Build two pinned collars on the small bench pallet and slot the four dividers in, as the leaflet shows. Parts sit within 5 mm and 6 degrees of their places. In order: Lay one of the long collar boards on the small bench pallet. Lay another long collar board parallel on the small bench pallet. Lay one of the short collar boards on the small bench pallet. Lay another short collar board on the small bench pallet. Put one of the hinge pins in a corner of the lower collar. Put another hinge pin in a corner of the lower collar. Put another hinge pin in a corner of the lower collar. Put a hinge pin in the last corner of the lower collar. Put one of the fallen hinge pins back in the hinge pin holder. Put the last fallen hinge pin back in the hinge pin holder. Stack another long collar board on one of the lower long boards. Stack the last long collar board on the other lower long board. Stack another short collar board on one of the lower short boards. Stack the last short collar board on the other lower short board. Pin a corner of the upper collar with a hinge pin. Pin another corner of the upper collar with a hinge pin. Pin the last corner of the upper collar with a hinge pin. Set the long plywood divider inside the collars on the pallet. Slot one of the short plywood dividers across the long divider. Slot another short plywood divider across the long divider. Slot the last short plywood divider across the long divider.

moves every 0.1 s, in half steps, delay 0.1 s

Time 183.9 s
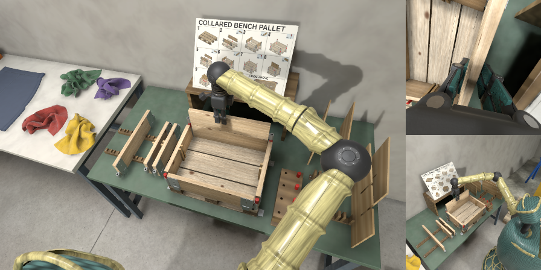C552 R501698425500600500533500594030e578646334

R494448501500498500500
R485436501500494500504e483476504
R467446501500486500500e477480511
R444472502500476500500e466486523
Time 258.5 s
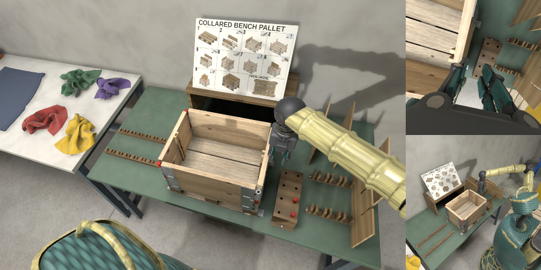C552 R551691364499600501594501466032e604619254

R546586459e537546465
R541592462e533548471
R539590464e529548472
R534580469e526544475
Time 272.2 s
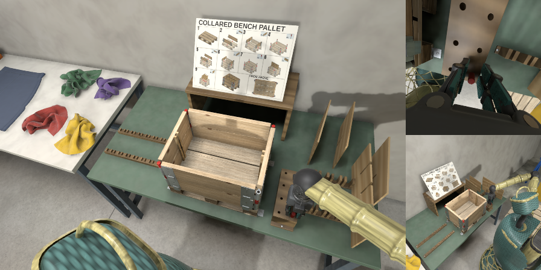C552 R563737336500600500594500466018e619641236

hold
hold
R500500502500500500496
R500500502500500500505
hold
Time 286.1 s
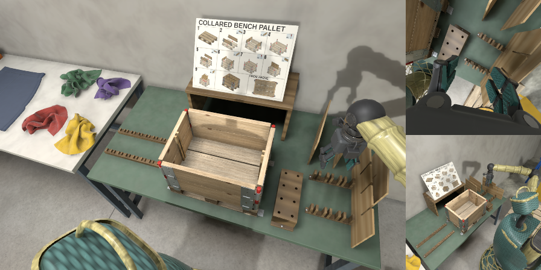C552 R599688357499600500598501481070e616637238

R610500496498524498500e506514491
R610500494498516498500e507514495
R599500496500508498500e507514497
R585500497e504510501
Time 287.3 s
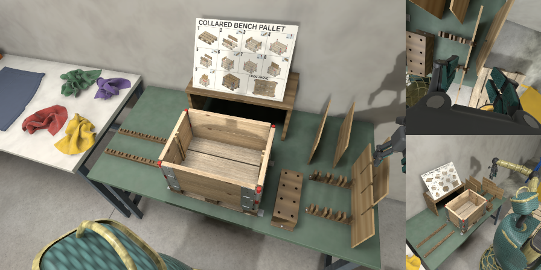C552 R636688355500600500594500466070e619641237

R493522505500500500460
R487544505500500498460
R482562508500500498472
R482568506e509522504
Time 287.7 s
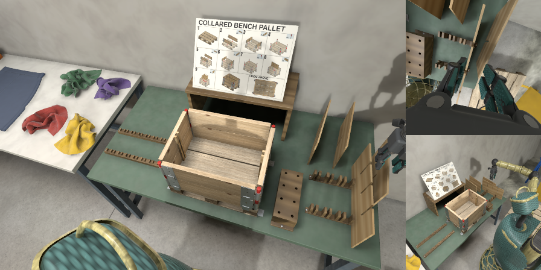C552 R634695356500600500594500466025e619643237

R486562507e509524504
R491558502
R496552501
R498542500
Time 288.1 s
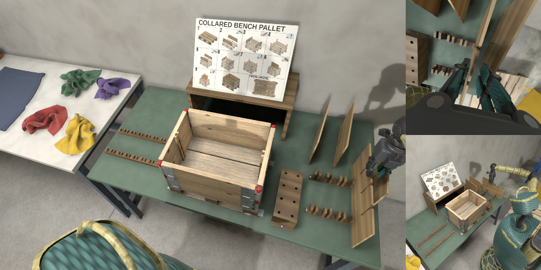C552 R632709357501600500594499466024e621647238

R498532500
R498518500
R498510502
hold
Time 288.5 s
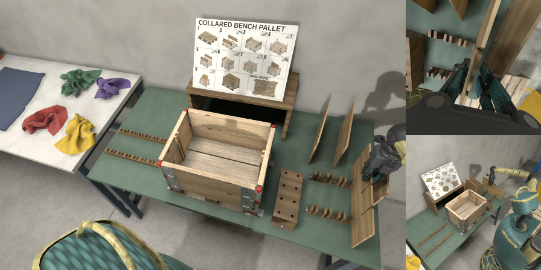C552 R632715357500600500594500466024e621648238

R498500500
R498498500500500500476
hold
hold
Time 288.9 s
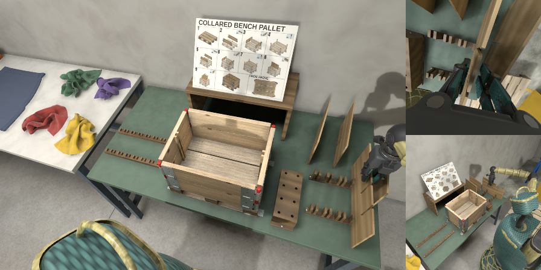C552 R632715357500600500594500466016e621648238

hold
hold
hold
R498484500
R500468500
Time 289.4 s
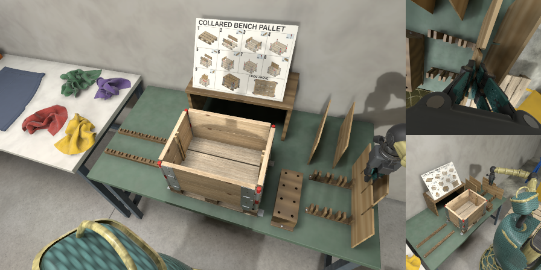C552 R632715357500600500594500466006e621648238

R498440500e496486499
R498416502e494480501
R496402501e489470504
R493398503498498500500e484464507
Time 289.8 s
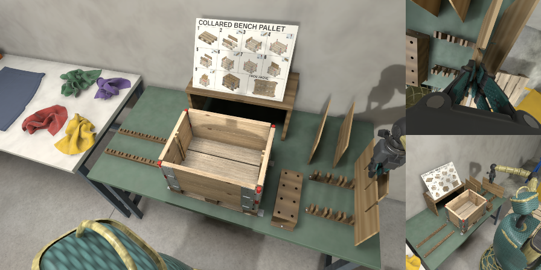C552 R632702357500600500594500466006e620644238

R485392505498494500500e483462513
R474388506500492500500
R463390508500488500500
R455396510500484500500
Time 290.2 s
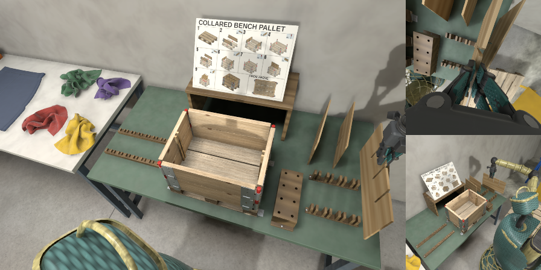C552 R628679358500600500595500470006e616635240

R437412517500478500500e479462520
R419428521500472500500e480466524
R404444526500468500500e479468528
R398452526500466500500e479468530
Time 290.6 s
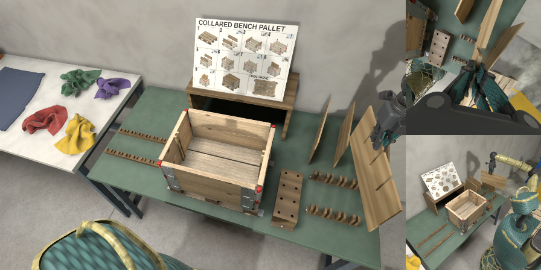C552 R614661362500600500599500488006e611627245

R393458527500464500500e478468534
R393458527500462502500e475468537
R393458527498462502500e474468541
R393460527498464500500e472468541
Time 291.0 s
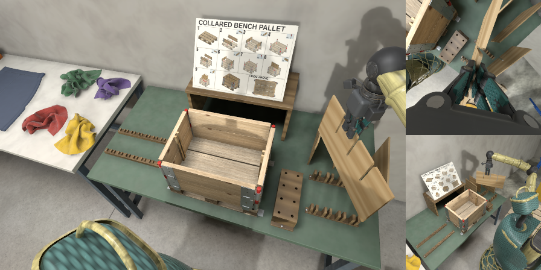C552 R591652367500600500599500515006e606620252

R393464527500464500500e472470541
R393472527500464502500e472474543
R391482527500462502500e471476547
R389492528500462500500e471480549
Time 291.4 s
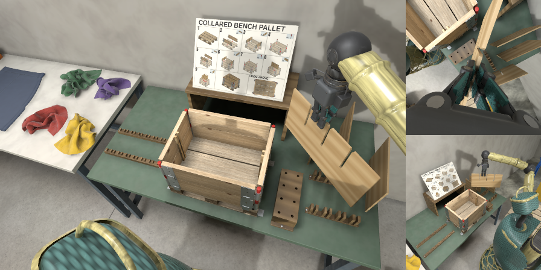C552 R569646373500600500591500542006e599614262

R387496528500462500500e468482552
R387498528500462500500e467482554
R387500528500462502500e465482558
R389500528500462502500e462484559
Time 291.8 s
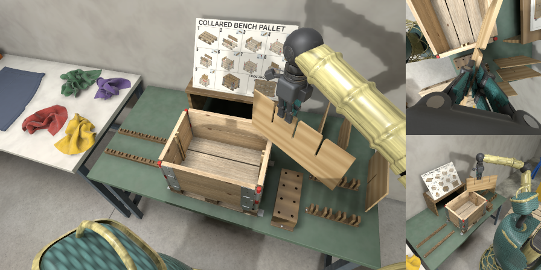C552 R544645379501600500575499566006e592610273

R391498529500462500500e460486561
R389498528500462500500e455488562
R387498528500462500500e453488565
R389498528500462500500e449490564
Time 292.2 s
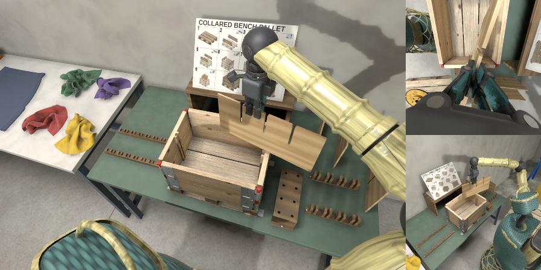C552 R517645386500600500550500586006e583607286

R391498529500468500500e445488563
R391500527500478500500e441488561
R400500525500488500500
R413502521
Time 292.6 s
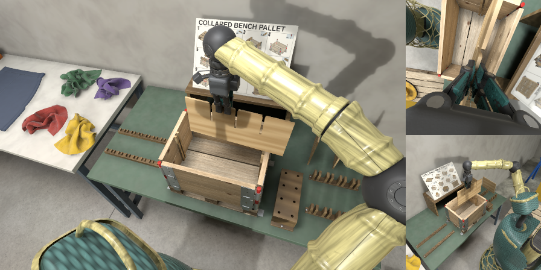C552 R497645391500600500534500594006e570604299

R439504515500498498500
R461506508498500498500
R483506504498500498500e487502513
R493504503
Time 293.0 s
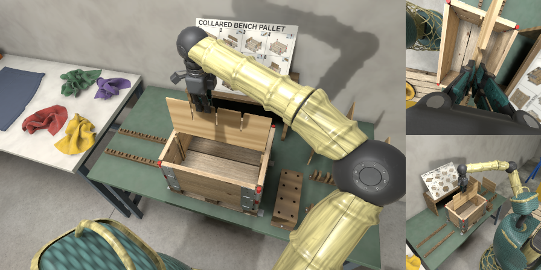C552 R485647393502600499533500594006e563603304

R500502500
hold
hold
hold
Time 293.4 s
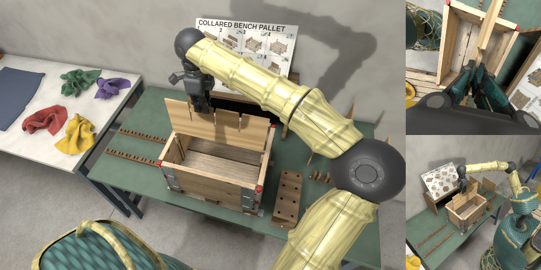C552 R485647394502600499533500594006e563603305

R500498500499500496500
hold
R498498498497502493500
R500498498497502493500
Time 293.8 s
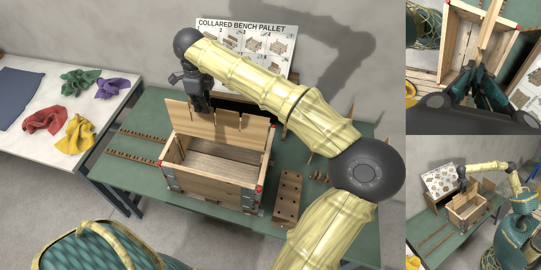C552 R485647393505600498533500594006e561602305

R498498500497500493500
R498496500
hold
hold
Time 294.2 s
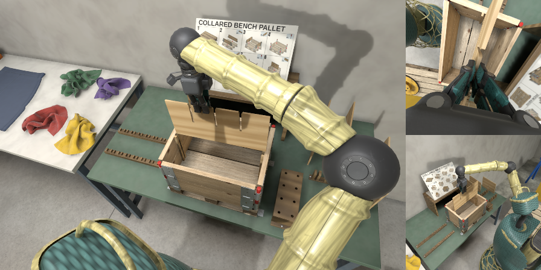C552 R485647393507600497533500594006e560601305

hold
hold
R498508500
R496518499
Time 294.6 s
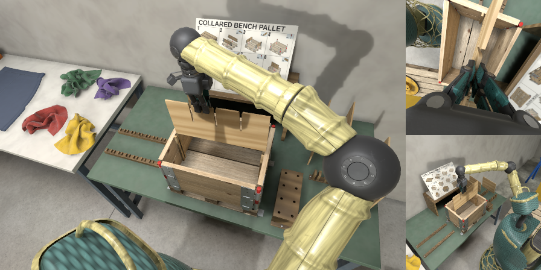C552 R485648393507600497533500594006e560601305

R494518501
R489512504
R487512503
R491516502
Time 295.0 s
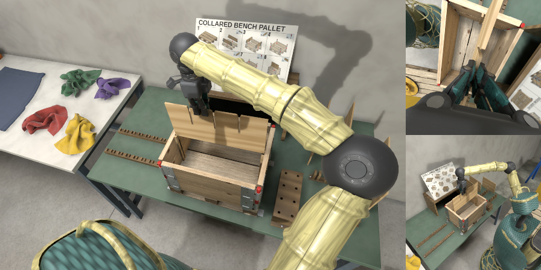C552 R483651394507600497533500594006e559602306

R500530498e513514507
R507546495500500502500
R509562496
R509568498500500502500
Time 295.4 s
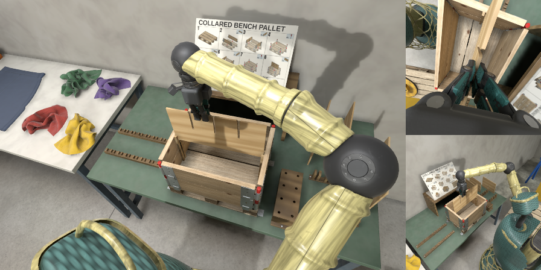C552 R484661393506600497533501594006e563605308

R502566498e521524509
R500558498
R500544498
R500530500
